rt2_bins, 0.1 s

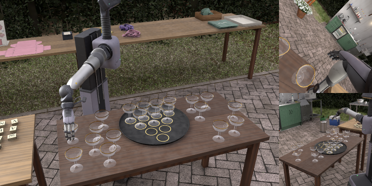R 256 -763 244, 0 0 -100, 54 -84 0, 81, tips 13 -21 98, 18 100 97, 3 100 99, -10 100 96. Base. Camera 1015 -1632 1055, -36 80 -48, 92 40 -3

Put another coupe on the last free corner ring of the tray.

0 128 128 128 128 128 128 0 128 128 128 128 128 128 128 128 128 128 128 128 124 122 128
